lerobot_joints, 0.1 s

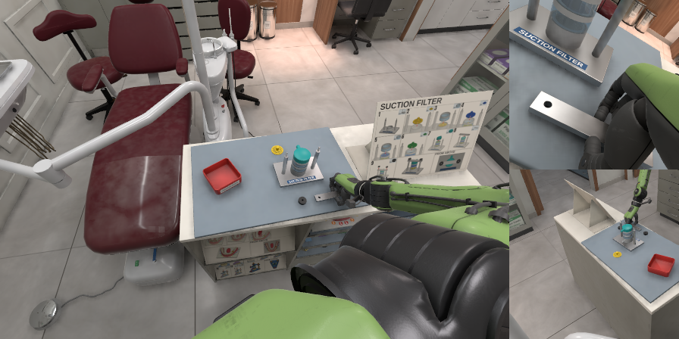R joints -48 68 96 -14 88, 304 -488 13, 7 10 -99, 94 -34 4, 10, tips 16 29 107, 18 64 108, 6 45 64, -10 42 57. Torso joints 776. Base. Camera 112 -39 721, 50 -30 -81, -52 -86 0
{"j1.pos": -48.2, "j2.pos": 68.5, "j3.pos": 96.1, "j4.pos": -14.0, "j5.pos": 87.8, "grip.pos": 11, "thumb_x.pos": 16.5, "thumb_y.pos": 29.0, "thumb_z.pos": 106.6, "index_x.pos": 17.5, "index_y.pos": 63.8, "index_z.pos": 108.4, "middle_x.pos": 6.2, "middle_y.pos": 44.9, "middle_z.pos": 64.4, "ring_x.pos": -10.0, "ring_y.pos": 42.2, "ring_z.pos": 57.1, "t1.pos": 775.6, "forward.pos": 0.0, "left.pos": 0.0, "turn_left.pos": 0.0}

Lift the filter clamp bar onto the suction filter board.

{"j1.pos": -48.5, "j2.pos": 69.1, "j3.pos": 96.2, "j4.pos": -14.0, "j5.pos": 88.4, "grip.pos": 0, "thumb_x.pos": 16.5, "thumb_y.pos": 30.0, "thumb_z.pos": 105.7, "index_x.pos": 18.3, "index_y.pos": 58.6, "index_z.pos": 106.2, "middle_x.pos": 6.2, "middle_y.pos": 43.9, "middle_z.pos": 65.4, "ring_x.pos": -10.0, "ring_y.pos": 42.2, "ring_z.pos": 58.1, "t1.pos": 769.1, "forward.pos": 0.0, "left.pos": 0.1, "turn_left.pos": 0.0}
